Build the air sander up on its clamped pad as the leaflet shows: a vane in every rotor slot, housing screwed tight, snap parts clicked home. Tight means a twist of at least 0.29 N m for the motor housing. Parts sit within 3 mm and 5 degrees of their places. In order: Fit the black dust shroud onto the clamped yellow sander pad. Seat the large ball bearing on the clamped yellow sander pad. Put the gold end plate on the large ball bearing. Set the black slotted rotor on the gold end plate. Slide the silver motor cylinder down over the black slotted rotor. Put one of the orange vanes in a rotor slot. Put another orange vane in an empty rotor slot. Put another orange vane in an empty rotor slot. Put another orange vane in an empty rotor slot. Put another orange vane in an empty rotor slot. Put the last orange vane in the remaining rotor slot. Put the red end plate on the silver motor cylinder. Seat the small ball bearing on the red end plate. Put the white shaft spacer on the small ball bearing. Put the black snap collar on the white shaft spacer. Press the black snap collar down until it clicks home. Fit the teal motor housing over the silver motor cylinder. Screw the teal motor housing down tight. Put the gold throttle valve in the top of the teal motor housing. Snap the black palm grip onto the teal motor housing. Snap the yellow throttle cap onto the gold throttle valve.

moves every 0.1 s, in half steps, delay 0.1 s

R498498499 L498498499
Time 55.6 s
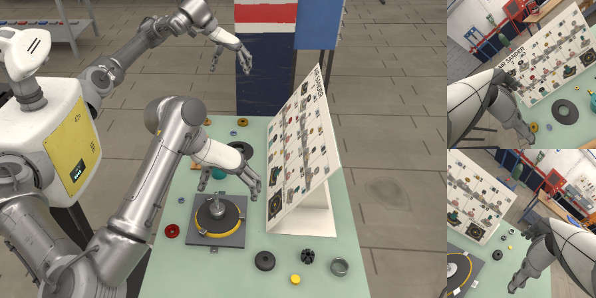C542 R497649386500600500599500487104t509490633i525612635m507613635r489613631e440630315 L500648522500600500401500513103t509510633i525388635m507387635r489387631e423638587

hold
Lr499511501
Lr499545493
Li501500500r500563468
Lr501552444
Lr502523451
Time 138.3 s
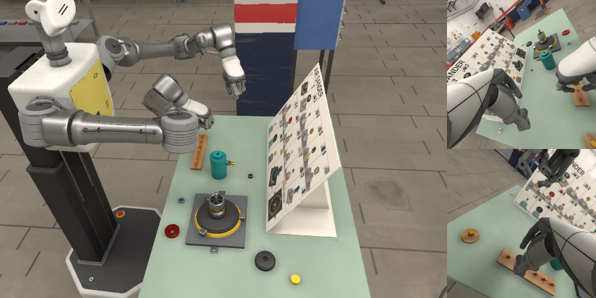C542 R470712522500600500599500490006t517535622i519567624m507547580r489543572e463648438 L502684537500600500458500591014t516471622i518428624m507453580r489457572e447673624

R497530505
R498538507
R498538507
R497532503502500500500
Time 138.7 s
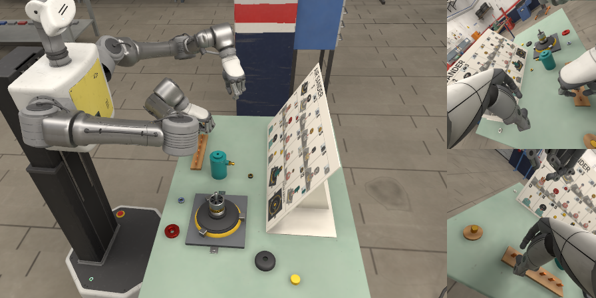C542 R470717523500600499599500490006t517535622i519567624m507547580r489543572e463652440 L502684537500600500458500591014t516471622i518428624m507453580r489457572e447673624

R498524500e499510502
Re499506502
R498502500
hold
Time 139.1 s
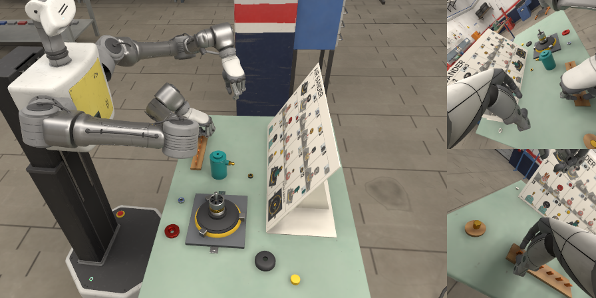C542 R470723523500600500599500490006t517535622i519567624m507547580r489543572e462655440 L502684537500600500458500591014t516471622i518428624m507453580r489457572e447672624

R498498499t500502500i499498500
Rt501505500i500495500
Rt501505500
Rt501505500i501495500
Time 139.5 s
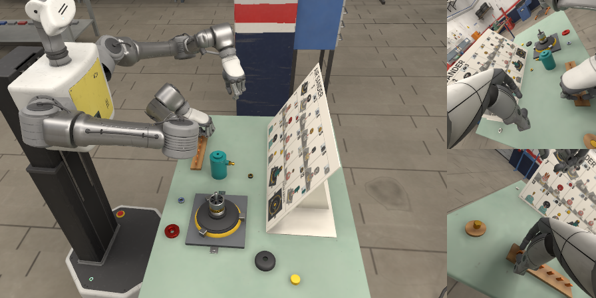C542 R470723523500600500599500490001t518538622i519564624m507547580r489543572e462656440 L502684537500600500458500591014t516471622i518428624m507453580r489457572e446673624

Rt501505500i501495500
Rt501505500i501495500
Rt501505500i500495500
Rt500502499i500498498
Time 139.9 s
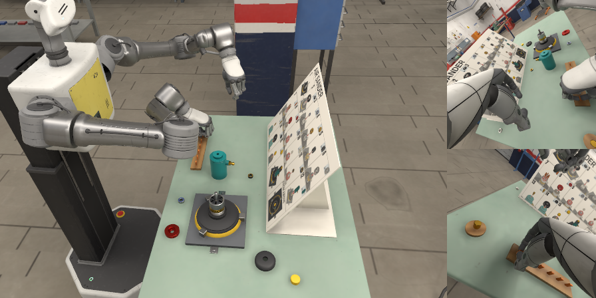C542 R470723523500600500599500490000t518543623i520559625m507547580r489543572e462656440 L502684537500600500458500591014t516471622i518428624m507453580r489457572e447673624

Rt501504497i501495496m500500498r500500498
Rt501507496i502492495m500500496r500500497
Rt500507497i501493496r500500497
Rt501507498i501494497m500500497r500500497
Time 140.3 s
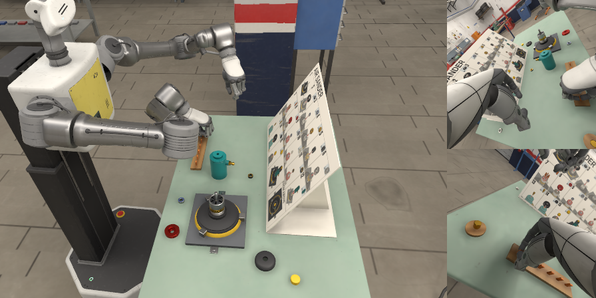C542 R470723523500600500599500490000t519543622i520558623m507547577r489543569e462656440 L502684537500600500458500591014t516471622i518428624m507453580r489457572e447673624

Rt501507498m500500497r500500497
R498492499t500507497m500500497r500500497
R498482499t501507497m500500497r500500497
R497472497t500507497m500500497r500501497
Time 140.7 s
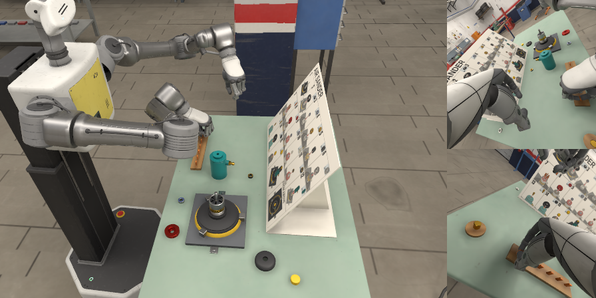C542 R470722523500600500599500490000t519543622i520558623m507547574r489543566e462656440 L502684537500600500458500591014t516471622i518428624m507453580r489457572e447673624

R498466492
R502454475500496500500t500507498m500500497r500501497e503466470
R505444455500490500500e501454448
R508444432500484500500e495454415
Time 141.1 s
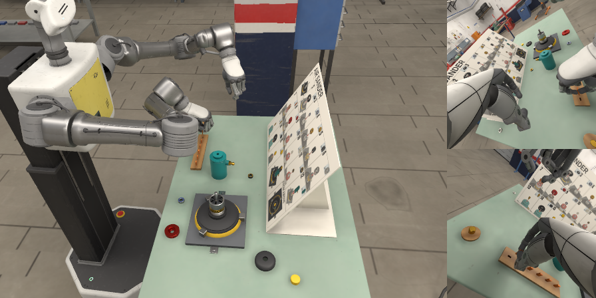C542 R471713520500600500600500492000t519544622i520558623m507547570r489545562e463651437 L502684537500600500458500591014t516471622i518428624m507453580r489457572e447673624

R509448413500480498500t501507497m500501499r500502499e485454392 Le501502498
R511454402500476498500e475456374
R512460400500472498500e460460368
R512466400500470498500
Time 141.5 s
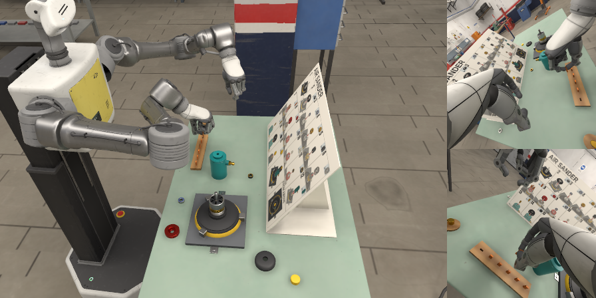C542 R473704504502600500600498506000t519544622i520558623m507548568r489546560e460641415 L502684537500600500458500591014t516471622i518428624m507453580r489457572e447673624

R513468398500468498500
R513470398501466498500
R513470398501466498500
R513470396502466500500
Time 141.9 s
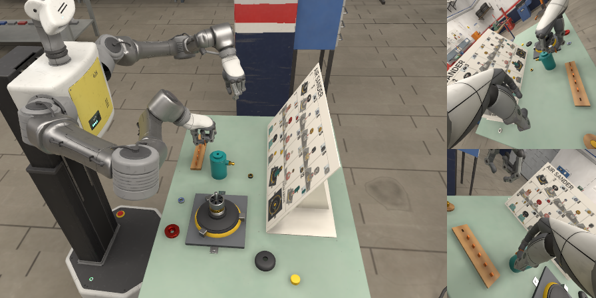C542 R476697483503600501595497530000t519544622i520558623m507548568r489547560e445634386 L502684537500600500458500591014t516471622i518428624m507453580r489457572e446672624

R513472396502466500500e388454398
R513470398503466497500
R513470398502468500500
R515472397502470500500
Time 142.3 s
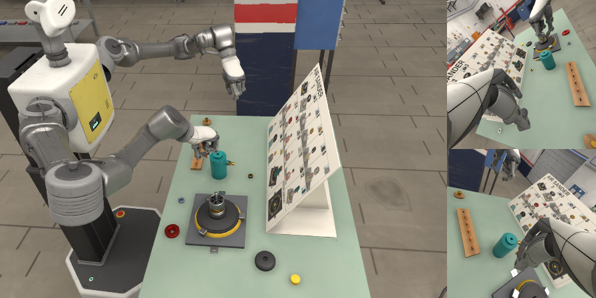C542 R479691458505600503583494556000t519544622i520558623m507548568r489547560e422626364 L502684537500600500458500591014t516471622i518428624m507453580r489457572e446673624

R515474397502472500500
R515478397502476500500
R513484404502478500500
R511494419500482498500e467478494
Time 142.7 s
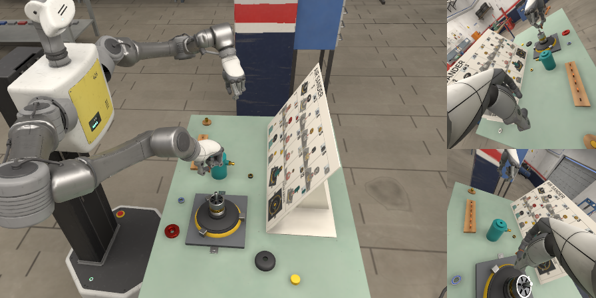C542 R483686436505600506570493571000t519544622i520558623m507548568r489547560e402616356 L501684537500600500458500591014t516471622i518428624m507453580r489457572e446673624

R507504438500488500500
R505520462
R501532481498498500500
R499534494
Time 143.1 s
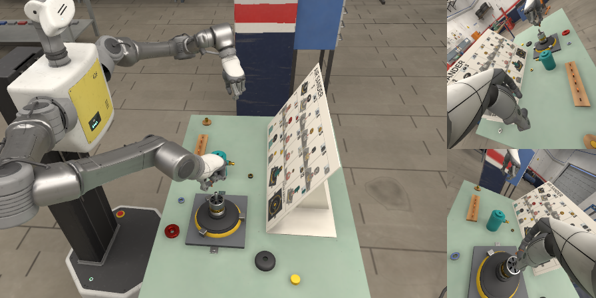C542 R484688424505600507565492576000t519544622i520558623m507548568r489547560e396614354 L502684537500600500458500591014t516471622i518428624m507453580r489457572e446673624

R496528501
R496516501
hold
hold
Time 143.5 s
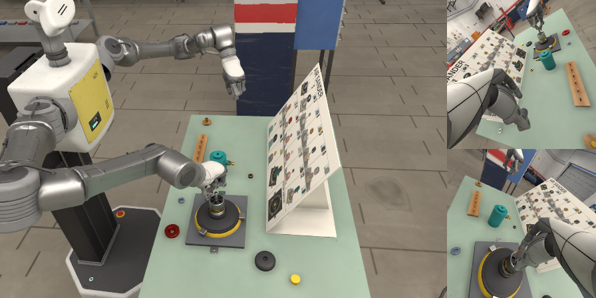C542 R484693423505600506564492576000t519544622i520558623m507548568r489547560e398616354 L502684537500600500458500591014t516471622i518428624m507453580r489457572e446673624

hold
hold
hold
R499498504
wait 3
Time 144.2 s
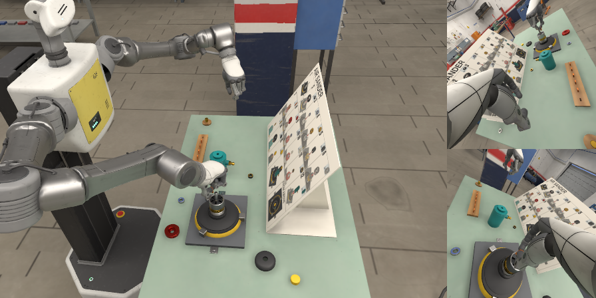C542 R485693424505600506564492576000t519544622i520558623m507548568r489547560e398616354 L502684537500600500458500591014t516471622i518428624m507453580r489457572e446673624

R496500499
R498500499500498498500
R498502499500496498500
R498506499500496498500
R498508499
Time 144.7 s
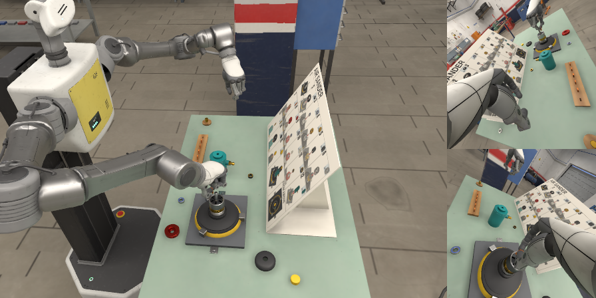C542 R484694423505600506563492577000t519544622i520558623m507548568r489547560e398616354 L502684537500600500458500591014t516471622i518428624m507453580r489457572e446673624

R498508500500498500500
R498510500
R498510500
R498508500
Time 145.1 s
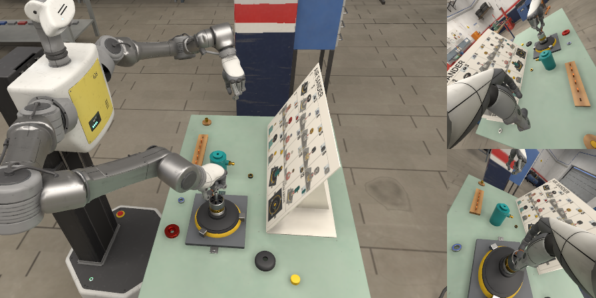C542 R484696423505600506562492578000t519544622i520558623m507548568r489547560e398617354 L502684537500600500458500591014t516471622i518428624m507453580r489457572e446673624

R498508500
R498510500
R498510500
R498508500
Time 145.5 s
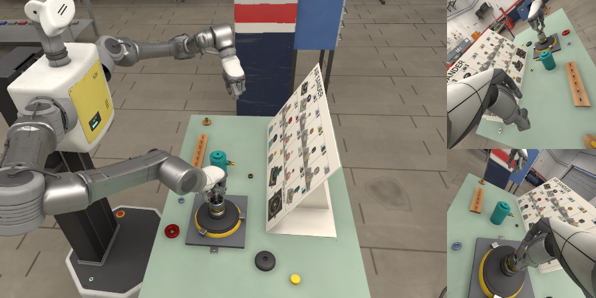C542 R485698423506600506562492578000t519544622i520558623m507548568r489547560e399618354 L502684537500600500458500591014t516471622i518428624m507453580r489457572e446673624

R498506500
R496504501
hold
hold
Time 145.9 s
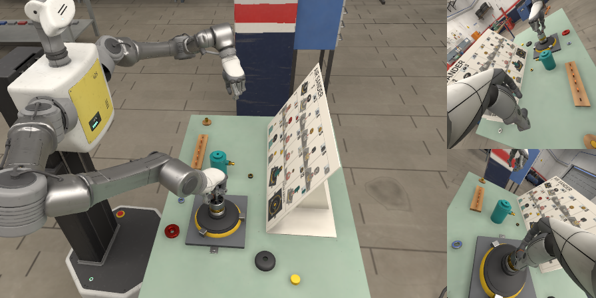C542 R485700423505600506562492578000t519544622i520559623m507548568r489547560e399619354 L502684537500600500458500591014t516471622i518428624m507453580r489457572e446673624

hold
Rt500503499i500497499
R498500500t500499500i500499500
Ri500501500
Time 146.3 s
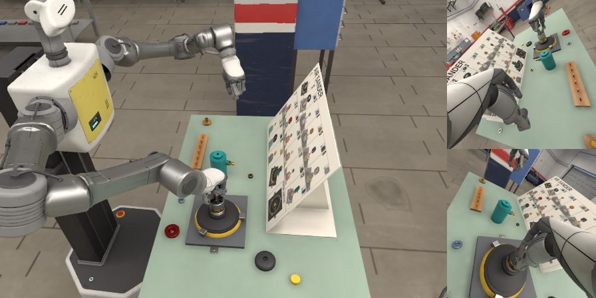C542 R484700423506600506562492578000t519544622i520559623m507548568r489547560e399619354 L502684537500600500458500591014t516471622i518428624m507453580r489457572e446673624

R498498500
R499496502t500500499i500501500
R499492502t500499500i500501500
R498478500t499495500i499505500
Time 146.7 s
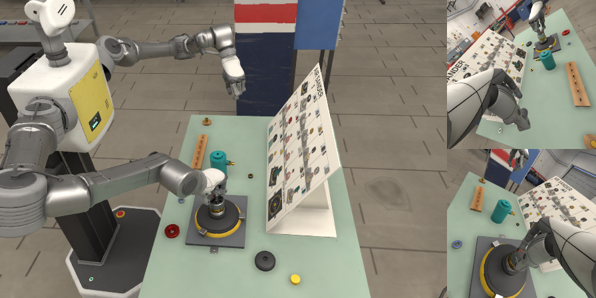C542 R484700423506600506562492578000t518542622i520560624m507548568r489547560e399619354 L502684537500600500458500591014t516471622i518428624m507453580r489457572e446673624

R496462501i500504499e495478503
R497448505i500503500m500499504r500498503
R497442511t500498500i500501500m500500506r500497507
R493452531500504500500t500497500i499502500m500500507r500497507
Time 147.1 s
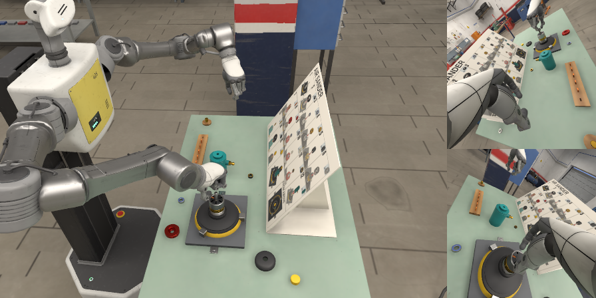C542 R484695423506600506562492578002t518538622i519564623m507548568r489547560e398615354 L502684537500600500458500591014t516471622i518428624m507453580r489457572e446673624

R488468552498510500500i499502500m500500507r500499506
R485484578499518502500m499500506r500500504
R481500596499524502500m499500503
R479510604498530500500m500500502r500500502
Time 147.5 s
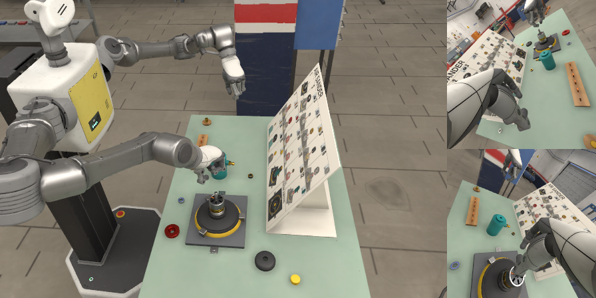C542 R483686431506600505566493575005t517535622i519566623m507547577r489543569e400613356 L501684537500600500458500591014t516471622i518428624m507453580r489457572e446673624

R479518604500534500500m500500501
R481520604500536500500
R482522599500536502500
R481522598500536502500e607538572
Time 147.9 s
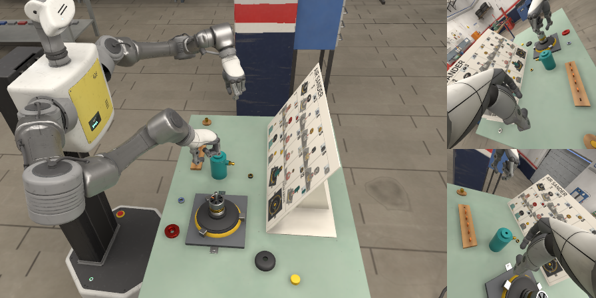C542 R479689453505600502582495558006t517535622i518567623m507547580r489543571e418621362 L502684537500600500458500591014t516471622i518428624m507453580r489457572e446673624

R481522596500538502500e607530591
R481522596500536502500
R481524596499536502500
R481526596499536502500
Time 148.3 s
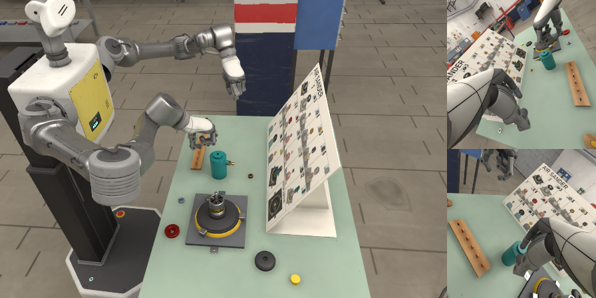C542 R475694477503600501595497530006t517535622i518567623m507547580r489543571e440629380 L502684537500600500458500591014t516471622i518428624m507453580r489457572e447673624

R479528598499536502500e579524643
R480532600499534502500e566526646
R481536596499530502500e549534636
R482540583499522502500e531540616
